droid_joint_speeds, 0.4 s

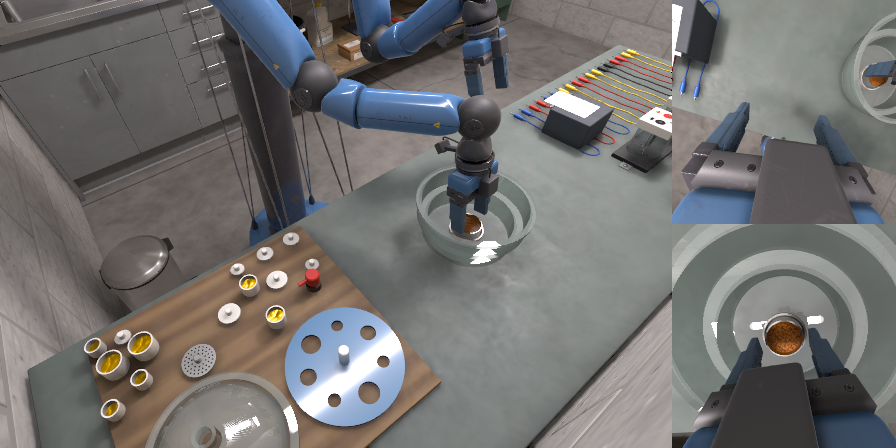R joints -19 34 64 -4 -88 24, 640 -35 54, 17 -1 -99, -9 -100 0, 68. L joints -1 8 126 0 -111 1, 509 209 184, 39 0 -92, 0 -100 0, 94. Torso joints 747. Base. Camera 850 -601 663, -49 44 -75, 71 70 -5

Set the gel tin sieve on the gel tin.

[0.14, -0.06, 0.72, 0.02, -0.66, -0.18, 0.28, 0.00, 0.00, 0.00, 0.00, 0.00, 0.00, 0.00, 0.000, 0.000, 0.000, 0.000]
